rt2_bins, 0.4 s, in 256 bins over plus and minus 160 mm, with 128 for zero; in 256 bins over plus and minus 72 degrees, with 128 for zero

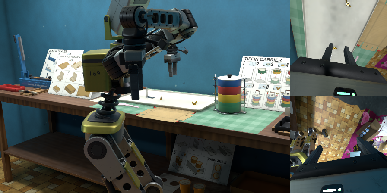R 160 -554 1116, 0 0 -100, 0 -100 0, 110. L 247 578 956, 0 -1 -100, -50 -87 0, 36. Base. Camera 279 -1590 1349, -9 97 -23, 100 8 -5

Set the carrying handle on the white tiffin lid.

0 128 128 128 128 128 128 0 59 180 107 128 128 127 172 128 128 128
